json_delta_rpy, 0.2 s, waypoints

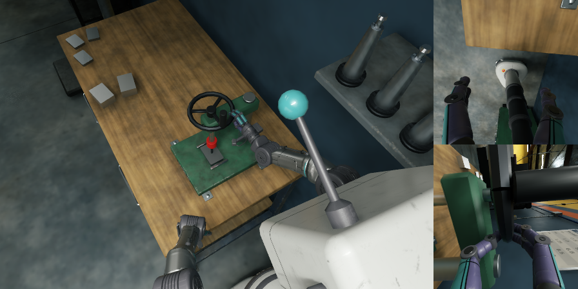R 550 -180 322, 100 10 0, 0 0 100, 9, tips 0 -9 95, 8 12 97, -8 12 97. L 311 98 133, 0 0 -100, 0 -100 0, 83, tips 0 50 96, 8 -49 97, -8 -49 97. Camera 100 157 1110, 42 -26 -87, -52 -86 1

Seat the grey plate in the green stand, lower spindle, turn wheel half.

{"right": {"position": {"x": -7.3, "y": 8.4, "z": 0.5}, "rotation": {"roll": 0.0, "pitch": 0.0, "yaw": -1.5}, "grip": 0.00, "thumb": {"thumb_x": 0.0, "thumb_y": 30.1, "thumb_z": -29.3}, "index": {"index_x": 0.0, "index_y": -31.0, "index_z": -21.9}, "middle": {"middle_x": 0.0, "middle_y": -31.8, "middle_z": -21.9}}, "left": {"position": {"x": 0.0, "y": -0.3, "z": 0.0}}}
